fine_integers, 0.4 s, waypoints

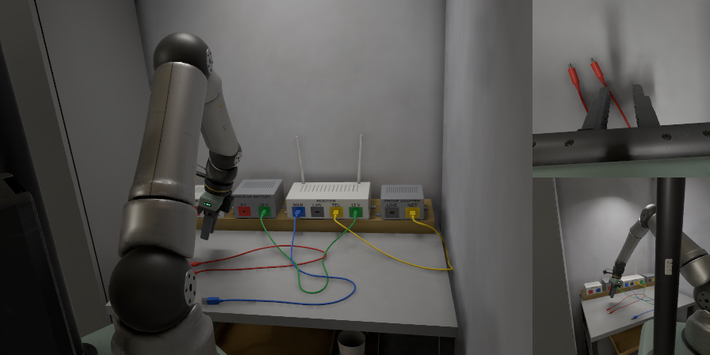R 363 452 81, -21 27 -94, 78 62 1, 28. Base. Camera -162 -590 621, 54 77 -34, 80 -60 -10
36298,45212,8127,-12229,-25417,-2224,2751,0,0,0

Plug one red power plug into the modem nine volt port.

32297,44943,7465,-7356,-27046,-1323,2751,-9,15,1
